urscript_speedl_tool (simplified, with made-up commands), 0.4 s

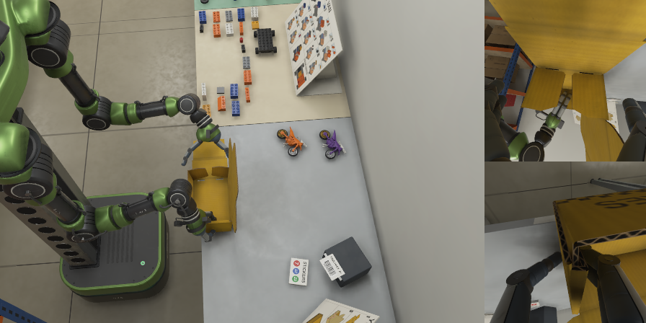R -146 1587 620, 36 92 16, -8 -14 99, 5, tips 0 -12 144, 12 10 146, -12 11 146. L -165 1561 861, -2 59 -81, 100 5 1, 126, tips 0 92 134, 12 -91 136, -12 -91 136. Base. Camera 2419, -2 87 49, 100 3 0

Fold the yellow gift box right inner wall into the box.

right: speedl(in_tool([0.000, 0.000, 0.000, 0.00, 0.00, 0.00]), a=5)
right: rq_move(255)
right: set_thumb([0.000, 0.000, 0.000])
right: set_index([0.000, 0.000, 0.000])
right: set_middle([0.000, 0.000, 0.000])
left: speedl(in_tool([-0.028, 0.005, 0.058, 0.00, 0.00, 0.00]), a=5)
left: rq_move(0)
left: set_thumb([0.000, 0.000, 0.000])
left: set_index([0.000, 0.000, 0.000])
left: set_middle([0.000, 0.000, 0.000])
set_base([0.000, 0.000, 0.000])
